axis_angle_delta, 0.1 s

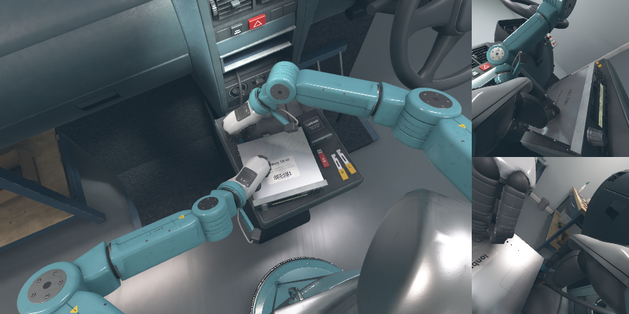R 542 58 48, 2 1 -100, 13 99 1, 1, tips 14 35 124, 16 59 126, 7 45 63. L 421 41 64, 22 -28 -93, -59 73 -36, 0, tips 14 -47 120, 22 -50 125, 4 -49 123. Base. Camera 189 139 804, 37 -6 -93, -34 -94 -7

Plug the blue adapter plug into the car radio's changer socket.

right position: 0.1 0.0 0.0; rotation: -0.13 0.79 0.60 0.2; gripper: 0.0; thumb: 0.5 1.4 -0.5; index: 0.3 -1.7 -0.7; middle: 0.0 0.0 0.0
left position: 0.0 0.2 -1.1; rotation: 0.87 0.45 0.18 1.2; thumb: 0.4 -1.8 -1.0; index: -0.4 2.0 -1.0; middle: 0.0 0.7 -0.4
base: 0.0 0.0 0.0
